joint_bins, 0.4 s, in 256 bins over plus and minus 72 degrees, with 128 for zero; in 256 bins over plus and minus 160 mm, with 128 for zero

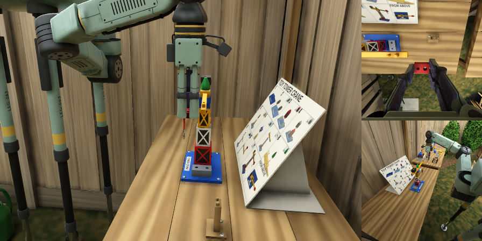R joints 82 108 -77 80 -74 105 -10, 652 -356 1004, 1 0 -100, 20 -98 1, 33. Torso joints 604. Base. Camera 813 -946 1173, -28 91 -31, 96 29 1

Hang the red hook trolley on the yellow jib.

128 133 134 137 136 130 141 58 128 128 128 128
